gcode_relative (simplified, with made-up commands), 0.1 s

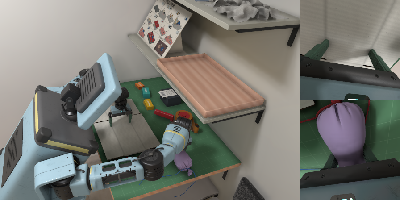R 652 -111 856, 0 -1 -100, 100 3 0, 56. L 431 237 846, 0 1 -100, -100 -4 0, 110. Base. Camera 108 -903 1861, 33 75 -58, 93 -36 7

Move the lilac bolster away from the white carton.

T1 G91 G1 X0.3 Y-0.2 Z-0.6 A0.0 B0.0 C0.0 S96.4
T2 G91 G1 X0.0 Y0.0 Z0.0 A0.0 B0.0 C0.0 S109.8
